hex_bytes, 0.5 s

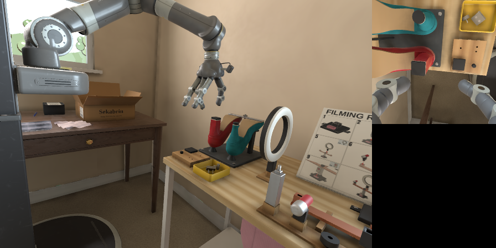R 113 69 785, 11 99 8, -76 14 -63, 77, tips 0 -50 175, 30 121 160, 0 50 177, -30 121 160. Base. Camera 312, 2 22 98, 100 -8 0

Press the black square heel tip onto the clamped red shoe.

7FDB335E2A8680A7F77A08007EC8068008097F480080080080080F7FC800800800
